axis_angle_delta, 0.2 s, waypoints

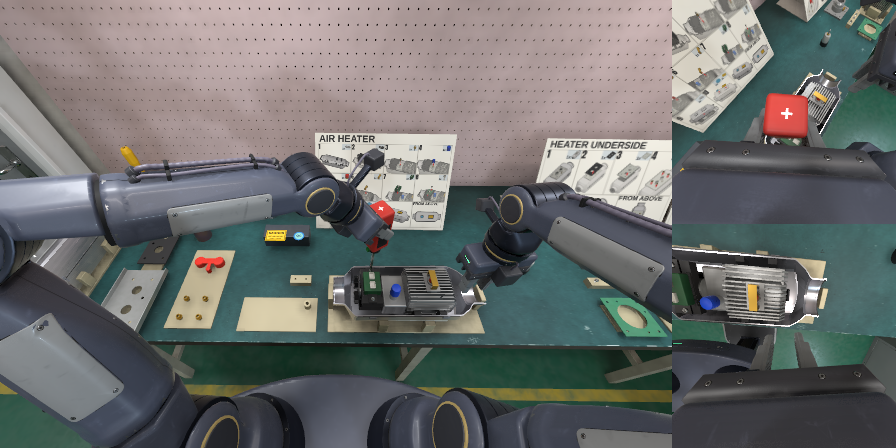R 311 -280 192, 0 0 -100, 16 -99 0, 30. L 398 -87 274, 33 -56 -76, -86 -51 0, 42. Base. Head 0 49. Camera 49 0 678, 66 0 -75, 0 -100 0

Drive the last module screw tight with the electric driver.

right position: 0.0 0.0 0.0
left position: 0.0 0.0 -0.5; rotation: 0.51 0.83 -0.21 0.4; gripper: 3.2
base: 0.0 0.0 0.0
head: -0.1 0.0
